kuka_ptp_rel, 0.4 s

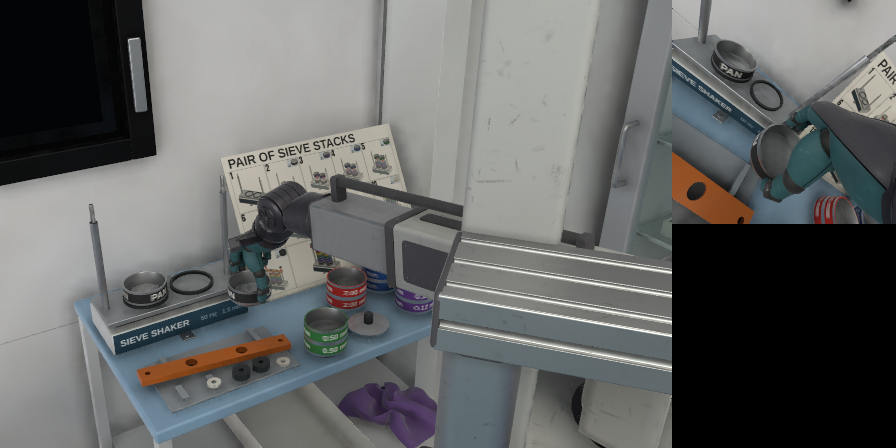R joints -62 83 140 -10 -47 16, 397 641 99, 1 0 -100, 64 77 0, 75, tips 15 2 122, 24 93 122, 6 90 123, -8 28 66, -17 31 57. Torso joints 679. Base. Camera -677 154 814, 86 26 -45, 30 -96 2

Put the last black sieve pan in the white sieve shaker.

PTP_REL {A1 -3.71, A2 1.25, A3 44.3, A4 -2.63, A5 -1.94, A6 4.56}
GRIP(59.7)
SET_ring({ring_x -0.9, ring_y -0.1, ring_z -1.8})
